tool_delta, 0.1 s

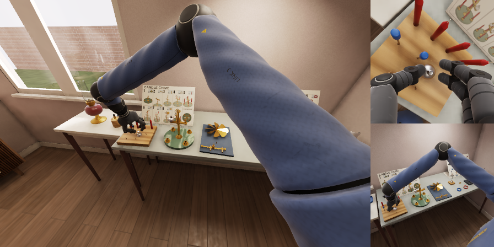R -321 502 658, 6 91 42, 85 -26 45, 25, tips 0 -24 176, 15 23 178, -15 23 178. Base. Head -7 34. Camera 1375, 0 57 82, 100 0 0

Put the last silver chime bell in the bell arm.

R497498506500500500499t500500500i500499500m500501500 B500500500
